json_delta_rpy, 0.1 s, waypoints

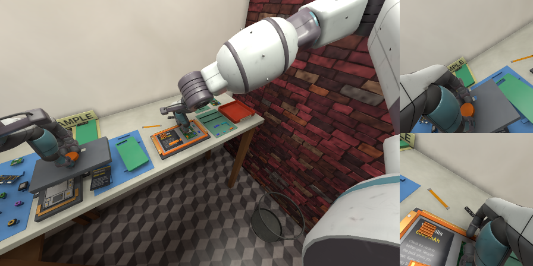R 673 -215 17, 0 0 -100, 99 -12 0, 6, tips 22 40 129, 26 78 135, 9 54 92. L 626 144 120, 2 -3 -100, -100 0 -2, 27, tips 21 -35 154, 34 -83 155, 8 -83 155. Base. Camera 244 -42 429, 61 -38 -70, -53 -85 0

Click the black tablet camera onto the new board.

{"right": {"position": {"x": -4.3, "y": -2.1, "z": 9.5}, "rotation": {"roll": -0.2, "pitch": 0.0, "yaw": 0.1}, "grip": 0.07, "thumb": {"thumb_x": 3.7, "thumb_y": -2.3, "thumb_z": 7.4}, "index": {"index_x": -0.2, "index_y": -0.7, "index_z": 0.8}, "middle": {"middle_x": 0.0, "middle_y": -0.1, "middle_z": -0.6}}, "left": {"position": {"x": 3.0, "y": -0.7, "z": -1.5}, "rotation": {"roll": 0.0, "pitch": 0.2, "yaw": 0.0}, "grip": 0.10, "thumb": {"thumb_x": 0.6, "thumb_y": -9.1, "thumb_z": -2.1}, "index": {"index_x": -1.2, "index_y": 6.0, "index_z": -1.1}, "middle": {"middle_x": 1.0, "middle_y": 4.3, "middle_z": -1.4}}, "base": {"forward": -0.2, "left": 0.0, "turn_left": 0.0}}
